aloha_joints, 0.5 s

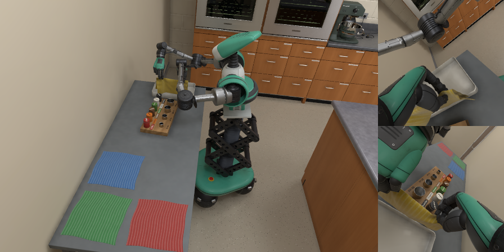R joints 75 30 -41 81 91 -97 -46, 540 -105 181, -1 0 -100, 0 100 0, 0, tips 16 47 121, 24 57 124, 5 54 125, -10 43 56, -22 42 51. L joints 91 23 -73 108 91 -69 -6, 376 -108 168, 0 0 -100, 0 100 0, 0, tips 16 -32 124, 24 -46 124, 7 -46 124, -10 -43 56, -22 -42 51. Torso joints 229. Base. Camera 239 1696 1190, 3 -78 -62, -99 -9 7
[1.580, 0.400, -1.277, 1.893, 1.595, -1.197, -0.105, 0.00, 0.016, -0.032, 0.124, 0.024, -0.046, 0.124, 0.007, -0.046, 0.124, -0.010, -0.043, 0.056, -0.022, -0.042, 0.051, 1.307, 0.524, -0.714, 1.413, 1.587, -1.688, -0.796, 0.00, 0.016, 0.047, 0.121, 0.024, 0.057, 0.124, 0.005, 0.054, 0.125, -0.010, 0.043, 0.056, -0.022, 0.042, 0.051, 0.229, 0.000, 0.000, 0.000]

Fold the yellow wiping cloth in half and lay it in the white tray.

[1.523, 0.361, -1.335, 1.870, 1.510, -1.138, -0.103, 0.00, 0.016, -0.041, 0.121, 0.022, -0.041, 0.122, 0.006, -0.042, 0.122, -0.010, -0.043, 0.056, -0.021, -0.041, 0.052, 1.221, 0.571, -0.708, 1.438, 1.574, -1.649, -0.858, 0.00, 0.018, 0.063, 0.113, 0.022, 0.048, 0.121, 0.005, 0.042, 0.119, -0.010, 0.044, 0.056, -0.021, 0.041, 0.051, 0.229, 0.000, 0.000, 0.000]
